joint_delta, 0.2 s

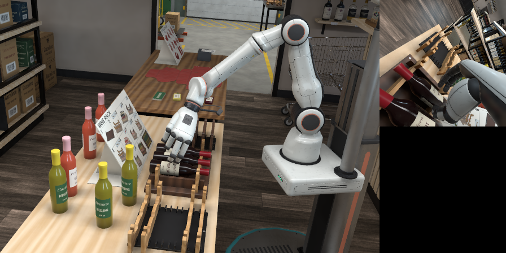R joints 15 12 121 44 45 -148, 590 -31 131, 32 -20 -93, 32 94 -9, 52, tips 21 24 177, 34 99 178, 9 96 178, -14 57 94, -30 55 84. Torso joints 478. Base. Camera 849 1362 897, -20 -89 -41, -98 19 6

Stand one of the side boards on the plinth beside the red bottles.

R538484491482507576491t500500500i500488500m500494500r500500500l500500500 B500500500
